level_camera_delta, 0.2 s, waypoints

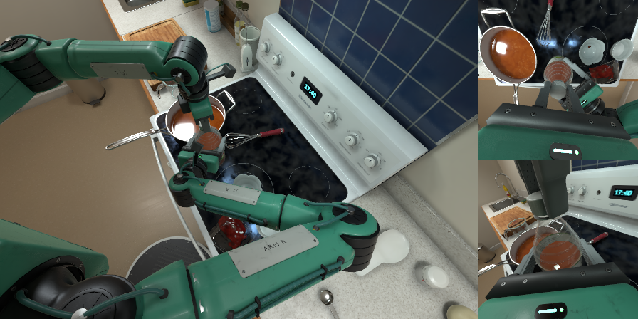R -118 612 386, 18 34 92, 98 1 -19, 83. L -116 517 382, 0 100 1, 32 1 -95, 32. Camera 823, -3 89 45, 100 3 0

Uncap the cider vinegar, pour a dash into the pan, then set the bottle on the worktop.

R500499500500500500490 L500500500500500500468
